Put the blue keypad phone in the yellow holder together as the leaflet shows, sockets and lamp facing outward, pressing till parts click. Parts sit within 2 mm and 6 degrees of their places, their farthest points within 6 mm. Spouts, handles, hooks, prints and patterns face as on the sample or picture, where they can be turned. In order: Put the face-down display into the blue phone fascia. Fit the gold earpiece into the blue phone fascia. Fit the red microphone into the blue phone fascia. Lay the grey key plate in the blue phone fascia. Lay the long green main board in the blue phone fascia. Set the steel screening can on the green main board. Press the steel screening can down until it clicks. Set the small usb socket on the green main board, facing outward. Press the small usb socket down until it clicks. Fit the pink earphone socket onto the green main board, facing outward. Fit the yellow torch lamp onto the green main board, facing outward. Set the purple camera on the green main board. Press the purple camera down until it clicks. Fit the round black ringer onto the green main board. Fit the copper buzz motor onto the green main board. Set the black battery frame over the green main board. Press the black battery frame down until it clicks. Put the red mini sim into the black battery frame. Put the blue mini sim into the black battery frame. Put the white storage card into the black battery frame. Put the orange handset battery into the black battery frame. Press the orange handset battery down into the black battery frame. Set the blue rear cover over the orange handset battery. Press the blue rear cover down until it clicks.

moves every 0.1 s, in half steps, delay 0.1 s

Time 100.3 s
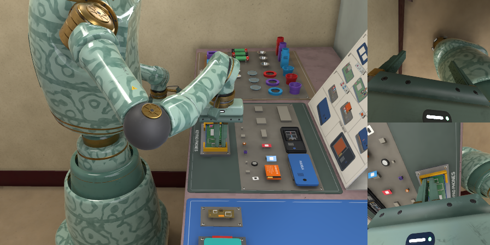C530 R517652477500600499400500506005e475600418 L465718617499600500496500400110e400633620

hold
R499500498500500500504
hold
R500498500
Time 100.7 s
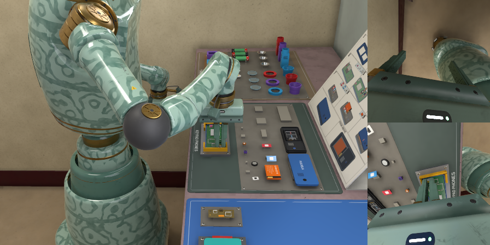C530 R517652477500600500400500506009e475600418 L465718617499600500496500400110e400633620

R500494500
R500488500
R500482500
R506476498500488500510
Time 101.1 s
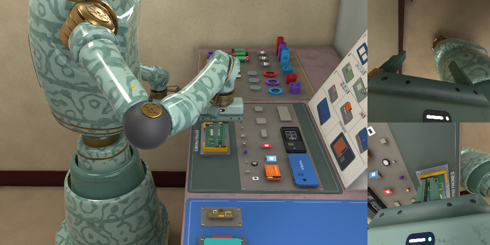C530 R517651477500600499400500506009e475600418 L466718617499600500496500400110e400633620

R514472495500466500500e507496502
R527474490500442500500e509502506
R541480485500424500500
R550490480500412500500
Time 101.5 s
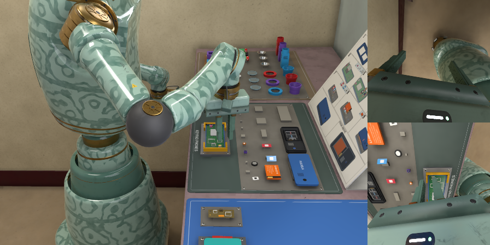C530 R522645475500600499405500470019e478599419 L465718617499600500496500400110e399633620

R550500480500402500500
R544510482500400500500
R535518487500402500500
R524522489500406500500e498536521
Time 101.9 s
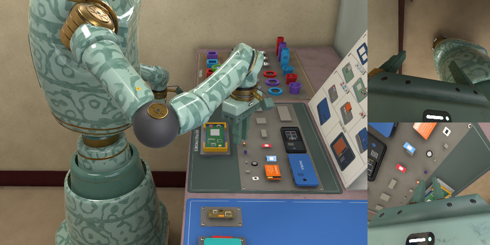C530 R531646471500600499440499420019e480601421 L465718617499600500496500400110e399633620

R512524496502416499500
R506520498502436499500
R502516499500460500500
R500510500500480500500
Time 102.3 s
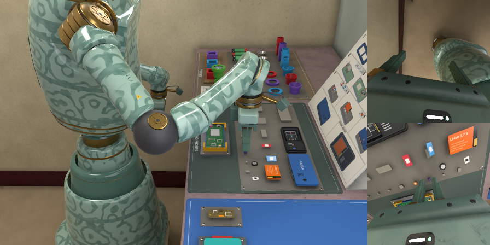C530 R533651470499600499491499400019e479608425 L465718617499600500496500400110e400633620

hold
hold
hold
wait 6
R497502500500498500500
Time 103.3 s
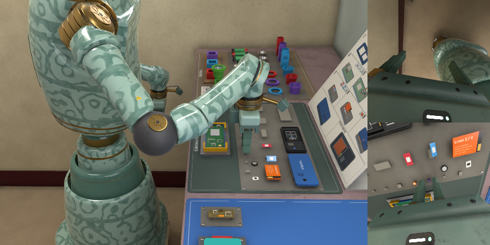C530 R533652471500600499494499400019e478609425 L465718617499600500496500400110e400633620

R496506498500494500500
R497510500
R500508500
R500506500
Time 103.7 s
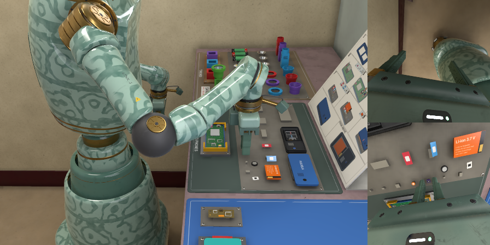C530 R533654470500600499497499400019e478610425 L465718617499600500496500400110e400633620

hold
hold
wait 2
R498500501499500498488
hold
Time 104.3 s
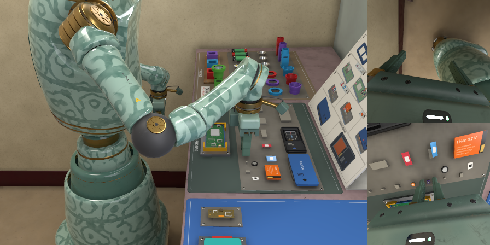C530 R533654470500600499497499400019e477610425 L465718617499600500496500400110e400633620

R500500500500500500500
hold
hold
hold
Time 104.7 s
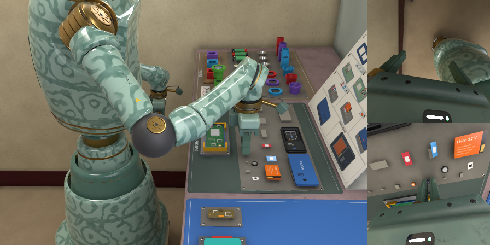C530 R533654470500600499497499400008e477610425 L465718617499600500496500400110e400633620

R500494500
R498488501
R494478502
R488470504
R464464512500502500500
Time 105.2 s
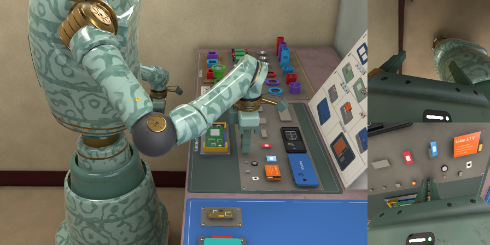C530 R533652471500600499497499400008e478609425 L465718617499600500496500400110e400633620

R441464521
R426480527498502501500
R426496527500504503500
R439512522e480510490
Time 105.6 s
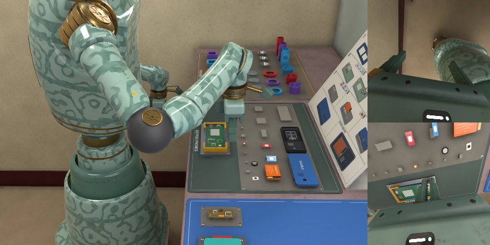C530 R522646474501600499496499400008e476604421 L465718617499600500496500400110e400633620

R455522516501502502500
R474526509
R488522504
R498512501
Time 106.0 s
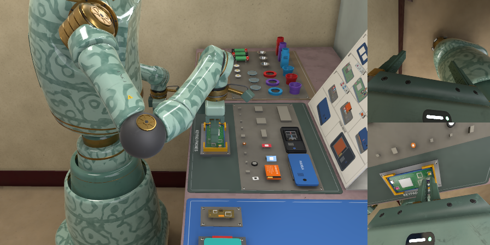C530 R513649478500600499494499400008e472606420 L466718617499600500496500400110e399633620

R500504500
hold
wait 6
R500502500
R500504500
